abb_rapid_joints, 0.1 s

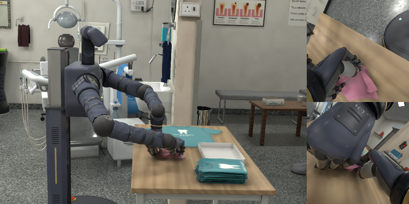R joints 47 63 -67 90 -38 42 92, 521 -224 30, 17 44 -88, 31 83 47, 0, tips 15 43 122, 22 55 126, 5 53 125, -13 47 122, -27 49 110. L joints 76 -20 -94 60 -97 77 150, 414 -205 28, 16 45 -88, 31 82 47, 0, tips 15 -40 124, 22 -53 126, 3 -53 125, -12 -47 122, -28 -49 110. Torso joints 556. Base. Camera 377 -2135 705, 1 98 -21, 100 -1 3
T_ROB_R: MoveAbsJ [46.7,63.0,-67.5,89.6,-37.7,41.9,92.2], vmax, fine, tool0;
T_ROB_R: g_MoveTo 0.0;
T_ROB_R: Set_thumb [15.5,43.2,122.5];
T_ROB_R: Set_index [21.9,54.7,126.2];
T_ROB_R: Set_middle [4.8,53.0,125.1];
T_ROB_R: Set_ring [-12.9,47.2,121.8];
T_ROB_R: Set_little [-27.5,48.8,109.5];
T_ROB_L: MoveAbsJ [76.2,-20.4,-93.7,59.9,-97.1,77.2,149.9], vmax, fine, tool0;
T_ROB_L: g_MoveTo 0.0;
T_ROB_L: Set_thumb [15.3,-40.2,123.6];
T_ROB_L: Set_index [22.2,-53.0,126.3];
T_ROB_L: Set_middle [3.3,-52.7,125.3];
T_ROB_L: Set_ring [-12.3,-47.3,121.8];
T_ROB_L: Set_little [-27.6,-49.1,109.6];
Set_torso [556.1];
Set_base [0.0,0.0,0.0];

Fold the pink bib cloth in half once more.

T_ROB_R: MoveAbsJ [46.6,63.2,-67.4,89.5,-37.5,42.1,92.0], vmax, fine, tool0;
T_ROB_R: Set_thumb [19.7,72.7,106.2];
T_ROB_R: Set_index [19.2,32.8,116.1];
T_ROB_R: Set_middle [5.1,42.8,119.7];
T_ROB_R: Set_ring [-12.8,47.6,121.8];
T_ROB_R: Set_little [-27.3,49.5,109.5];
T_ROB_L: MoveAbsJ [76.2,-20.7,-93.7,59.7,-97.1,77.1,149.9], vmax, fine, tool0;
T_ROB_L: Set_thumb [19.6,-73.8,105.2];
T_ROB_L: Set_index [18.8,-30.5,115.8];
T_ROB_L: Set_middle [5.2,-42.7,119.9];
T_ROB_L: Set_ring [-12.3,-47.4,121.7];
T_ROB_L: Set_little [-27.7,-49.4,109.6];
